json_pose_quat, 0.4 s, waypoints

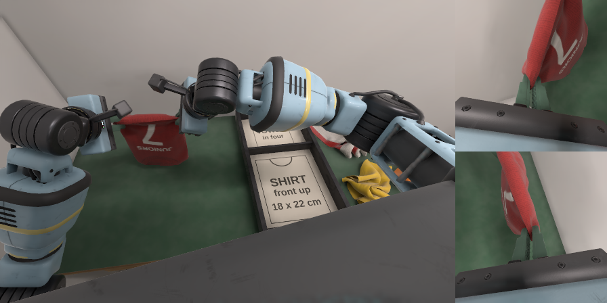R 535 -5 1034, 55 36 -75, 83 -24 50, 7. L 555 143 1037, 71 -19 -67, -68 4 -73, 6. Base. Head -15 52. Camera 130 -19 1398, 59 -16 -79, -26 -97 0
{"right": {"position": [0.535, -0.005, 1.034], "rotation": [0.049, 0.708, 0.613, 0.348], "gripper": 0.007}, "left": {"position": [0.555, 0.143, 1.037], "rotation": [0.223, -0.604, 0.687, -0.337], "gripper": 0.006}, "base": [0.000, 0.000, 0.000], "head": [-0.262, 0.909]}

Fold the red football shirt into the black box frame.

{"right": {"position": [0.535, -0.005, 1.036], "rotation": [0.049, 0.707, 0.613, 0.350], "gripper": 0.006}, "left": {"position": [0.555, 0.143, 1.038], "rotation": [0.226, -0.603, 0.687, -0.337], "gripper": 0.007}}
